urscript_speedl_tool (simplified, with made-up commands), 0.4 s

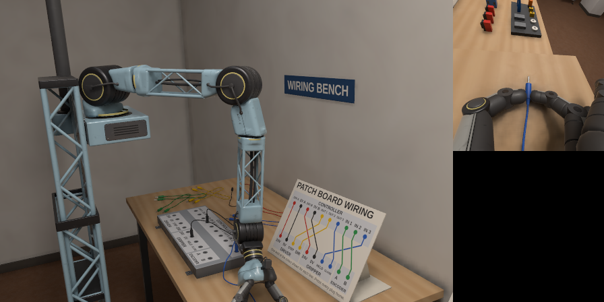R 71 756 1009, 10 68 -73, -95 -15 -27, 5, tips 0 -15 157, 30 124 158, 0 13 160, -30 121 160. Base. Camera 765, -1 24 97, 100 5 0

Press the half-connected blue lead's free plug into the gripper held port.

speedl(in_tool([0.006, 0.001, -0.006, 0.00, 0.00, 0.00]), a=5)
rq_move(255)
set_thumb([0.000, 0.014, -0.008])
set_index([0.000, -0.021, 0.016])
set_middle([0.000, -0.024, -0.014])
set_ring([0.000, -0.027, 0.021])
set_base([0.000, 0.000, 0.000])
